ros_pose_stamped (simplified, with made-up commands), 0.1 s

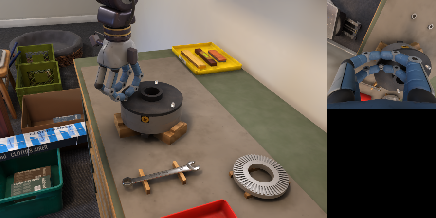R 744 226 107, -1 0 -100, 84 54 -1, 0, tips 18 -7 130, 18 6 130, -18 11 132, -18 -12 131. Base. Camera 617 -377 483, 31 77 -56, 94 -35 4
pose: {position: {x: 0.7440, y: 0.2257, z: 0.1071}, orientation: {x: -0.479, y: -0.878, z: 0.001, w: 0.003}}
gripper: {position: 0.0000}
thumb: {thumb_x: 0.0184, thumb_y: -0.0071, thumb_z: 0.1303}
index: {index_x: 0.0184, index_y: 0.0057, index_z: 0.1304}
middle: {middle_x: -0.0184, middle_y: 0.0110, middle_z: 0.1317}
ring: {ring_x: -0.0184, ring_y: -0.0125, ring_z: 0.1311}
base: {forward: 0.0000, left: 0.0000, turn_left: 0.000}

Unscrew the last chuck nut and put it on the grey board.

pose: {position: {x: 0.7387, y: 0.2197, z: 0.1061}, orientation: {x: -0.290, y: -0.957, z: -0.002, w: 0.002}}
thumb: {thumb_x: 0.0184, thumb_y: -0.0054, thumb_z: 0.1295}
index: {index_x: 0.0184, index_y: 0.0026, index_z: 0.1287}
middle: {middle_x: -0.0184, middle_y: 0.0052, middle_z: 0.1293}
ring: {ring_x: -0.0184, ring_y: -0.0069, ring_z: 0.1288}
